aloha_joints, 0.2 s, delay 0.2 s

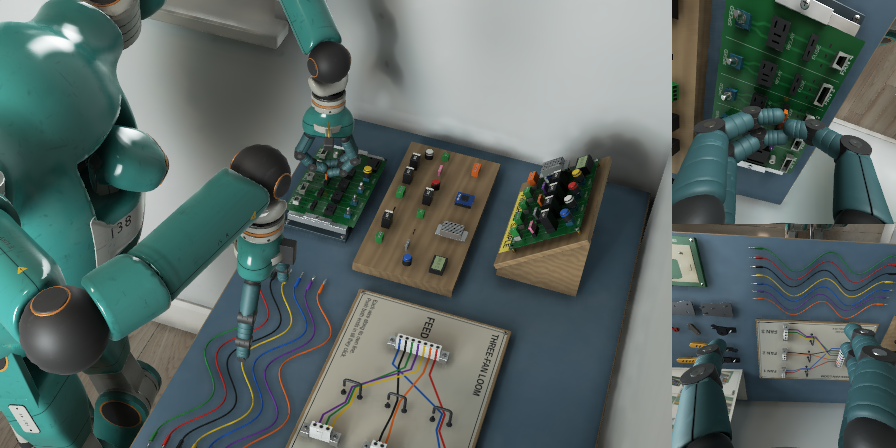R joints 93 66 -65 113 103 -95 -22, 401 -179 261, 0 0 -100, 0 100 0, 126, tips 0 -75 146, 12 74 147, -12 74 147. L joints 90 88 -112 116 88 -50 56, 364 372 44, 4 -3 -100, -98 -20 -3, 0, tips 0 7 129, 12 -8 131, -12 -3 128. Torso joints 486. Base. Camera 691 -1154 1357, -14 72 -68, 97 24 5
[1.564, 1.541, -1.949, 2.025, 1.528, -0.879, 0.975, 0.00, 0.000, 0.007, 0.129, 0.012, -0.008, 0.131, -0.012, -0.003, 0.128, 1.629, 1.153, -1.143, 1.971, 1.805, -1.661, -0.377, 1.00, 0.000, -0.075, 0.146, 0.012, 0.074, 0.147, -0.012, 0.074, 0.147, 0.486, 0.000, 0.000, 0.000]

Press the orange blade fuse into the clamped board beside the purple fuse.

[1.504, 1.635, -1.951, 2.156, 1.222, -0.727, 1.172, 0.00, 0.000, 0.002, 0.125, 0.012, 0.000, 0.127, -0.012, -0.002, 0.128, 1.630, 1.152, -1.143, 1.970, 1.805, -1.662, -0.377, 1.00, 0.000, -0.075, 0.146, 0.012, 0.074, 0.147, -0.012, 0.074, 0.147, 0.486, 0.000, 0.000, 0.000]
